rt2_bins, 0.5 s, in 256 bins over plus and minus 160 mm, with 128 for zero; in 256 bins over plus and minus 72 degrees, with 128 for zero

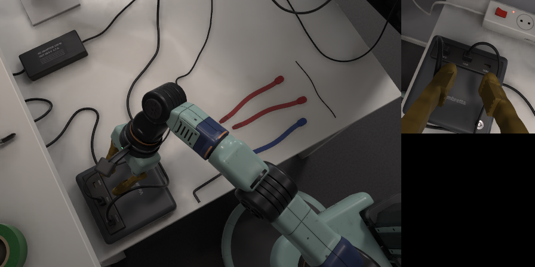R 334 -346 151, 60 13 -79, 11 -99 -8, 29. Camera 252 -177 895, -13 -22 -97, -88 48 1

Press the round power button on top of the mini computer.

0 105 95 119 117 127 112 182
